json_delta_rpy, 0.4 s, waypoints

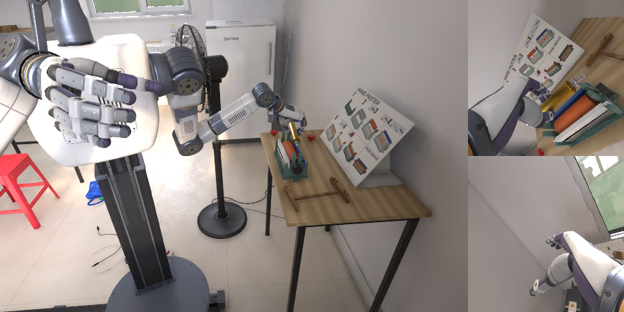R 473 84 581, 42 88 -22, 91 -38 19, 96, tips 15 -12 123, 21 106 124, 4 106 125, -13 107 122, -28 104 102. L -15 665 173, -22 26 -94, -42 -89 -15, 22, tips 15 -27 124, 25 -63 125, 6 -64 125, -10 -42 56, -22 -42 51. Camera 798 62 685, -78 32 -53, 40 92 -3

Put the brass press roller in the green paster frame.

{"right": {"position": {"x": 0.1, "y": -0.2, "z": 0.2}}, "left": {"position": {"x": -17.2, "y": 2.2, "z": -33.2}, "rotation": {"roll": 0.0, "pitch": -0.2, "yaw": 5.6}, "grip": 0.07, "thumb": {"thumb_x": 3.8, "thumb_y": -30.9, "thumb_z": -12.0}, "index": {"index_x": -3.4, "index_y": 15.7, "index_z": -5.3}, "middle": {"middle_x": -0.3, "middle_y": 13.9, "middle_z": -6.0}, "ring": {"ring_x": -0.2, "ring_y": -0.2, "ring_z": -0.3}, "little": {"little_x": 0.5, "little_y": 0.4, "little_z": 0.8}}}
